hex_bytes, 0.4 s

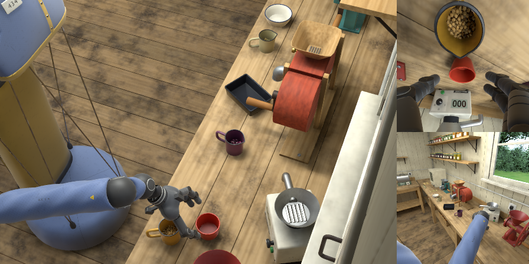R -91 1624 864, 54 84 4, -7 -1 100, 99, tips 0 -62 176, 15 59 178, -15 59 178. Camera 2586, -4 80 60, 100 5 0

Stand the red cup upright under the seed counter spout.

8477EDA3C7FE7FF7F66B980084D7FF8007C78008007C7800
